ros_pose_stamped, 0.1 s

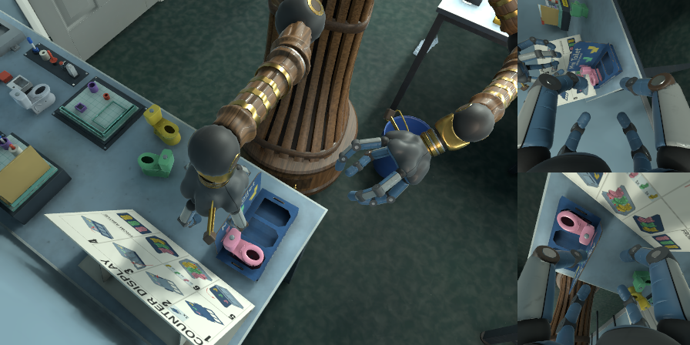R 810 -58 195, -9 -10 -99, -50 -86 13, 86, tips 0 -53 179, 53 0 179, 0 53 179, -52 0 179. L 651 234 170, 45 -69 -57, -84 -11 -53, 86, tips 0 53 179, 53 0 179, 0 -53 179, -53 0 179. Camera 1127 121 1007, -46 -12 -88, -29 96 2
right_pose: {position: {x: 0.8103, y: -0.0576, z: 0.1954}, orientation: {x: 0.963, y: -0.262, z: -0.030, w: 0.061}}
right_gripper: {position: 0.0862}
right_thumb: {thumb_x: 0.0000, thumb_y: -0.0527, thumb_z: 0.1790}
right_index: {index_x: 0.0527, index_y: 0.0000, index_z: 0.1786}
right_middle: {middle_x: 0.0000, middle_y: 0.0531, middle_z: 0.1788}
right_ring: {ring_x: -0.0523, ring_y: -0.0001, ring_z: 0.1788}
left_pose: {position: {x: 0.6509, y: 0.2335, z: 0.1697}, orientation: {x: 0.586, y: -0.664, z: 0.459, w: 0.068}}
left_gripper: {position: 0.0859}
left_thumb: {thumb_x: 0.0000, thumb_y: 0.0528, thumb_z: 0.1788}
left_index: {index_x: 0.0528, index_y: 0.0004, index_z: 0.1785}
left_middle: {middle_x: -0.0001, middle_y: -0.0527, middle_z: 0.1788}
left_ring: {ring_x: -0.0526, ring_y: 0.0000, ring_z: 0.1787}

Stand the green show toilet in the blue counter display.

right_pose: {position: {x: 0.7912, y: -0.0893, z: 0.1929}, orientation: {x: 0.939, y: -0.336, z: -0.046, w: 0.049}}
right_gripper: {position: 0.0855}
right_index: {index_x: 0.0528, index_y: 0.0000, index_z: 0.1786}
right_middle: {middle_x: 0.0000, middle_y: 0.0527, middle_z: 0.1787}
right_ring: {ring_x: -0.0526, ring_y: 0.0001, ring_z: 0.1786}
left_pose: {position: {x: 0.6503, y: 0.2339, z: 0.1701}, orientation: {x: 0.587, y: -0.664, z: 0.459, w: 0.069}}
left_thumb: {thumb_x: 0.0000, thumb_y: 0.0534, thumb_z: 0.1783}
left_index: {index_x: 0.0532, index_y: 0.0004, index_z: 0.1786}
left_middle: {middle_x: -0.0001, middle_y: -0.0531, middle_z: 0.1789}
left_ring: {ring_x: -0.0530, ring_y: 0.0000, ring_z: 0.1789}
